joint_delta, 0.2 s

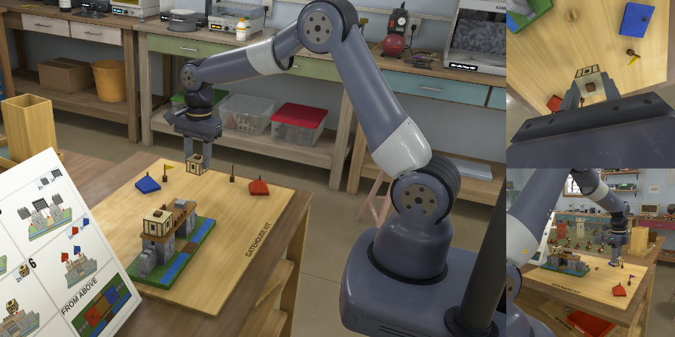R joints 10 47 66 0 67 -94, 597 -95 93, 0 -1 -100, 99 -11 0, 40. Torso joints 487. Base. Camera 119 879 622, 29 -85 -45, -93 -35 7

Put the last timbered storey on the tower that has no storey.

R451458536503511522494 B500500500
